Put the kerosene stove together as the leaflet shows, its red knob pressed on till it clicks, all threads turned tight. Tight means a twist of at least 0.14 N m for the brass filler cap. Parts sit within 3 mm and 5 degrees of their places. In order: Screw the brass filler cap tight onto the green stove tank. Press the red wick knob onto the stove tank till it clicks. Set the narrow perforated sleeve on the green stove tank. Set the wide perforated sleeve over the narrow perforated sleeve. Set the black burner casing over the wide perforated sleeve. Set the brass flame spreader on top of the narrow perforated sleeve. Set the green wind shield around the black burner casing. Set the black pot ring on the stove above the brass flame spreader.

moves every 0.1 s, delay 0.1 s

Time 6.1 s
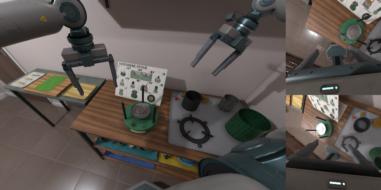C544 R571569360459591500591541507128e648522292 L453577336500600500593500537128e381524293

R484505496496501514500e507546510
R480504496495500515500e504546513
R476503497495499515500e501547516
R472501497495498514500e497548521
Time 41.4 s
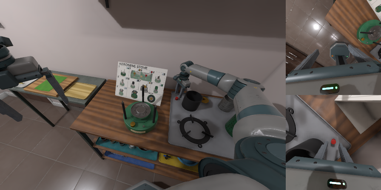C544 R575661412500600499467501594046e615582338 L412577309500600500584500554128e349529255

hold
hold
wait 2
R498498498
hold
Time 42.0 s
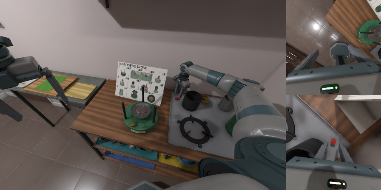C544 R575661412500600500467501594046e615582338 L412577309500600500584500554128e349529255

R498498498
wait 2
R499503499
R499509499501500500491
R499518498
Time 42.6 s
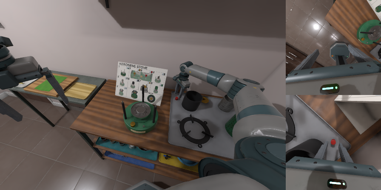C544 R574661412500600500467500594046e615582338 L412577309500600500584500554128e349529255

R499525498
R499524498500500500500
R499518499
R500511499
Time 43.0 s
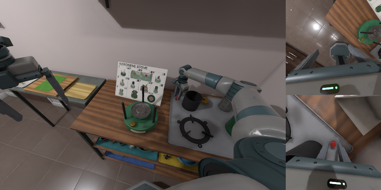C544 R574668412500600500467500594037e614585338 L412577309500600500584500554128e349529255

hold
hold
R500500499
R500499499500500500463
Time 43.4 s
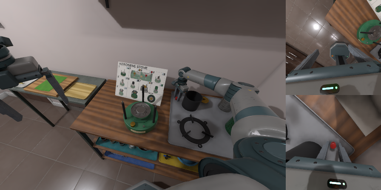C544 R574671412500600500467500594037e613586338 L412577309500600500584500554128e349529255

hold
hold
hold
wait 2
R499493498
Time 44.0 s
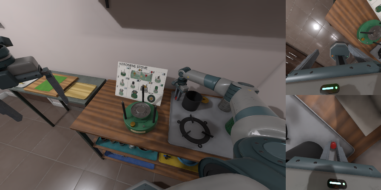C544 R574671412500600500467500594023e613586338 L412577309500600500584500554128e349529255

R498486497
R494477491500497500500
R488471482500494500500
R478470469500490500500
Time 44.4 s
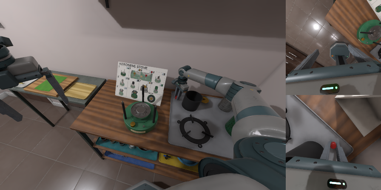C544 R573667410500600500465500594023e614585337 L412577309500600500584500554128e349529255

R468472458500486500500e514487494
R459474451499483500500
R454475450499482500500
R450475452499482500500
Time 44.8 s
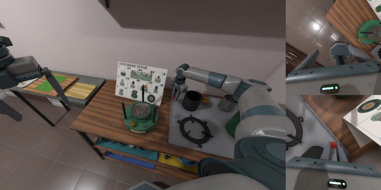C544 R563658398501600501451499587023e620581335 L412577309500600500584500554128e349529255

R448474455499483501500
R446474457499483501500
R445474459499483500500
R443475460499482500500
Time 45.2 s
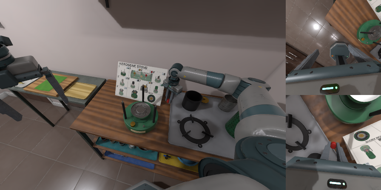C544 R546650384500600501435499576023e618579336 L412577309500600500584500554128e349529255

R442476461499482500500
R441477463499482500500
R442478463499482500500e459501524
R443480461499482500500
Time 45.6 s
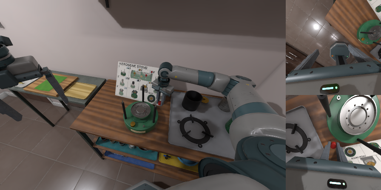C544 R528642372500600500421500562023e609581342 L412577309500600500584500554128e349529255

R445482457500482500500
R448486452500482500500
R454491446500482500500
R464498442499480500500
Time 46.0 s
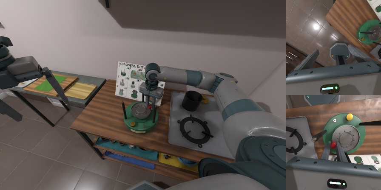C544 R510637358501600501411500545023e595582350 L412577309500600500584500554128e349529255

R475506441499479500500
R486517450499482501500
R494526462499486501500
R499528477499491501500
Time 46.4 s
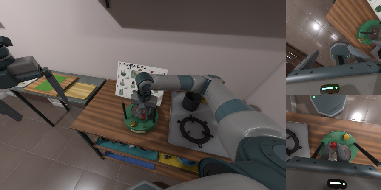C544 R502640341500600501403500524023e585586352 L412577309500600500584500554128e349529255

R500524488
R501517495500498500500
R500511498
hold
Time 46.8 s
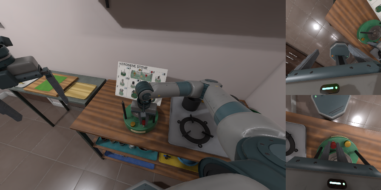C544 R501648337500600500402500519023e584591351 L412577309500600500584500554128e349529255

hold
hold
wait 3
R502500500
hold
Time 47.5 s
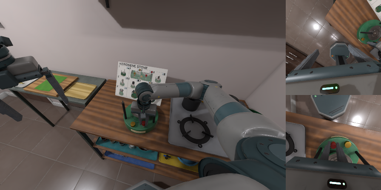C544 R501649337500600500402500519023e584592350 L412577309500600500584500554128e349529255

hold
hold
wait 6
R500502498
R500504498
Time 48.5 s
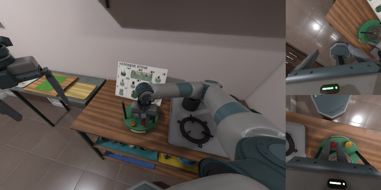C544 R502649337500600500402500519023e585592350 L412577309500600500584500554128e349529255

R500508498
R501509498
R501509499e501502499
R501508499
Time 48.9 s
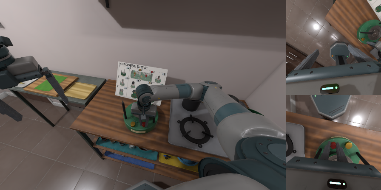C544 R502652337500600500402500519023e585593350 L412577309500600500584500554128e349529255

hold
R500506499
hold
hold
R500501499
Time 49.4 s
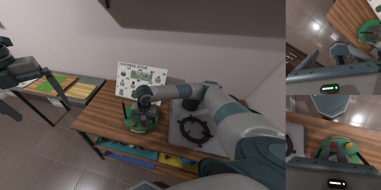C544 R501652337500600500402500519023e585593350 L412577309500600500584500554128e349529256

R501496499
R501492499
R501488499
R500489499
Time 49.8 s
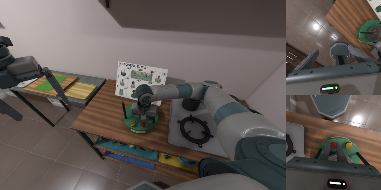C544 R502651336500600500402500519023e585593350 L412577309500600500584500554128e349529255

hold
R500497499
hold
hold
hold
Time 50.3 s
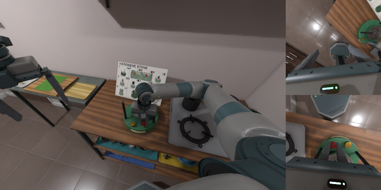C544 R502649337500600500402500519023e585592350 L412577309500600500584500554128e349529255

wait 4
R501502499
R501505499
R501508499
R500509499
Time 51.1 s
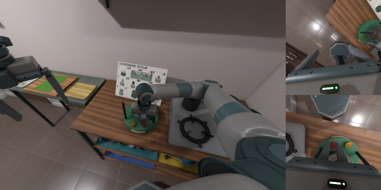C544 R502650336500600500402500519023e585592350 L412577309500600500584500554128e349529255

R500509499
R500508499
hold
hold
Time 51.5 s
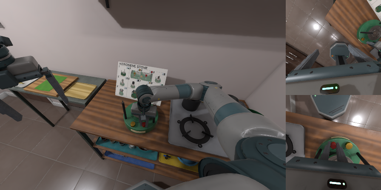C544 R502652337500600500402500519023e585593350 L412577309500600500584500554128e349529256

hold
R500501499
R501496499
R500492499
R500488499
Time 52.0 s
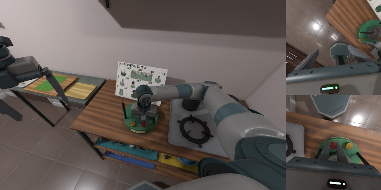C544 R502652337500600500402500519023e585593350 L412577309500600500584500554128e349529256

R501489499
hold
R501497499
hold
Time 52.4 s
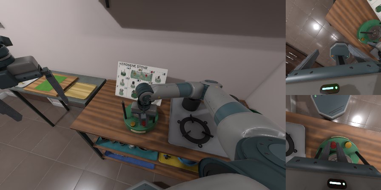C544 R502649336500600500402500519023e585592350 L412577309500600500584500554128e349529255

hold
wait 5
R500502499
R500505499
R500508499
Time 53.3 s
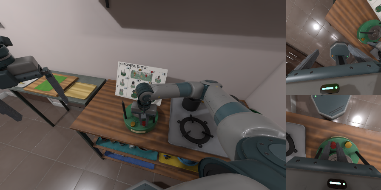C544 R502649336500600500402500519023e585592350 L412577309500600500584500554128e349529255

R501509499
R501509499
R501508499
hold
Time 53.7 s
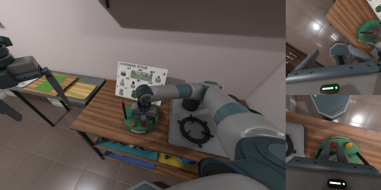C544 R502652336500600500402500519023e585594350 L412577309500600500584500554128e349529255

R501506499
hold
hold
R501501499
R501496499
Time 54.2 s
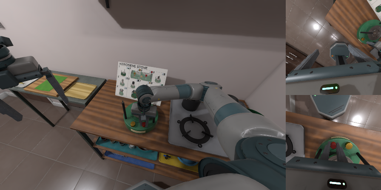C544 R502652337500600500402500519023e585594350 L412577309500600500584500554128e349529256

R501492499
R500488499
R500489499
hold
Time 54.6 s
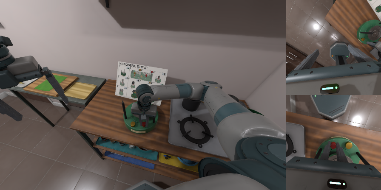C544 R502651336500600500402500519023e585593350 L412577309500600500584500554128e349529255

hold
hold
hold
hold
hold
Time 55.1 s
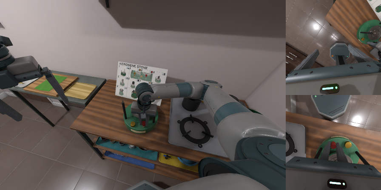C544 R502649336500600500402500519023e585592350 L412577309500600500584500554128e349529255

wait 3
R501502500
R501504500
R501507500
R501509500
R501510499
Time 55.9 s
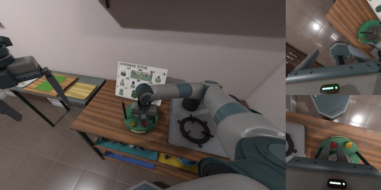C544 R502651337500600500402500519023e585593350 L412577309500600500584500554128e349529255

R501509499
Re500500500
hold
hold
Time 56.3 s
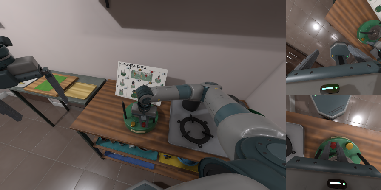C544 R502654337500600500402500519023e585594349 L412577309500600500584500554128e349529255

hold
hold
R500503499
R501507499
R501510499
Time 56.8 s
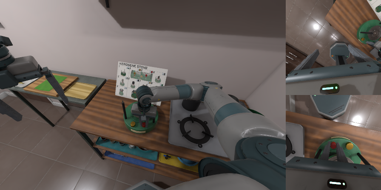C544 R502654337500600500402500519023e585594349 L412577309500600500584500554128e349529255

R501509499
R501510499
R501510499
hold
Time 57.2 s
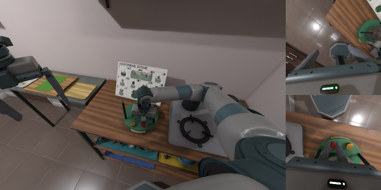C544 R502655337500600500402500519024e585594350 L412577309500600500584500554128e349529256

hold
R501507499
R501504499
R501500499
R501497499
R501496499
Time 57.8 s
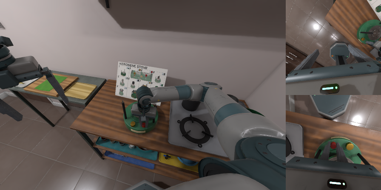C544 R502655337500600500402500519023e585594349 L412577309500600500584500554128e349529256

hold
hold
hold
R501496499500500500510
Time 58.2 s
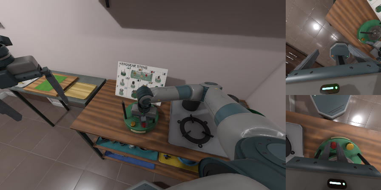C544 R502655337500600500402500519023e586594349 L412577309500600500584500554128e349529255

hold
hold
hold
hold
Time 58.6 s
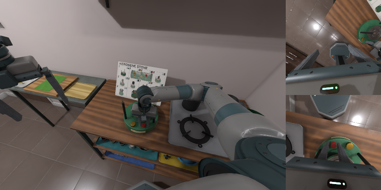C544 R502654337500600500402500519033e586594349 L412577309500600500584500554128e349529255

hold
hold
R500494499
R501487498
R503475498
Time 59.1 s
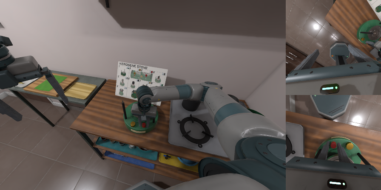C544 R502653337500600500402500519033e585594349 L412577309500600500584500554128e349529255

R508467496
R522466492500501500500
R537472488500503500500
R553481486
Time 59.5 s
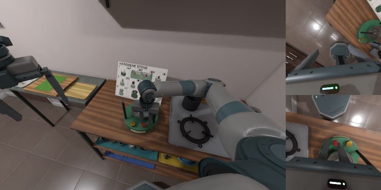C544 R506644335500600500402500519033e587589350 L412577309500600500584500554128e349529255

R564488487500503500500e564481475
R570494492e571477467
R571498498e575474460
R572501503499499499500e574471454
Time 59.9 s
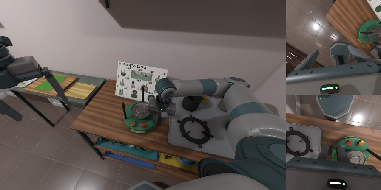C544 R525640332499600501402499522033e606584344 L412577309500600500584500554128e349529255

R572501507500499499514
R572501507500498499500
R572501504500499500516
R572500498500499500500
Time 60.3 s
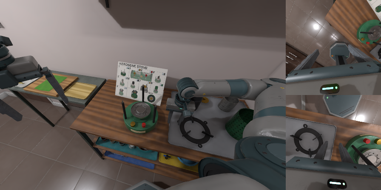C544 R549641334500600500402500521058e630573327 L412577309500600500584500554128e349529255

R572499493500500500510
R571498488
R570498484500500499510
R569497480
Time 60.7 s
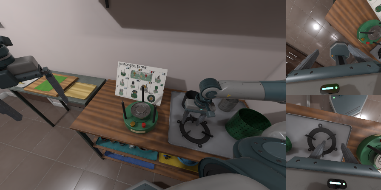C544 R572641333499600500402500520078e648559305 L412577309500600500584500554128e348529256

R569495478501500499514
R568494476e516450429
R568494475e510454430
R567495474500500500500e505458433
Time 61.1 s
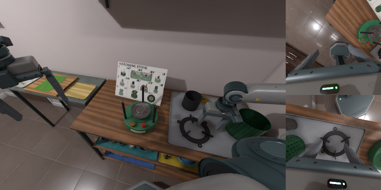C544 R594640326500600500402500520092e657542282 L412577309500600500584500554128e348529256

R567496473e500461437
R567496473e496464443
R568496473e494468446
R567495472500499500500e492472451
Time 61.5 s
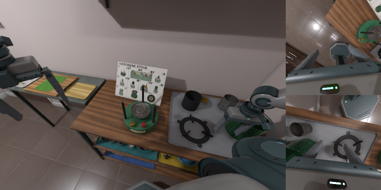C544 R616639318500600500402500520092e657528260 L412577309500600500584500554128e348529256

R567495472e491477454
R567494471e491482458
R566495472e491486464
R560500473e494493470
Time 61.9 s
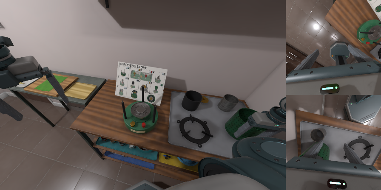C544 R638638309499600500402499519092e655520244 L412577309500600500584500554128e348529256

R552506477500499499500e497500479
R536512483
R521514490
R509510495500500499500
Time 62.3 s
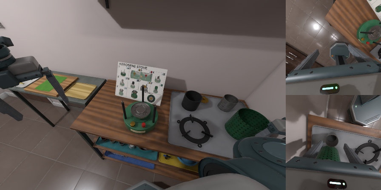C544 R654641303499600500402499519092e653520236 L412577309500600500584500554128e348529256

hold
hold
hold
hold
hold
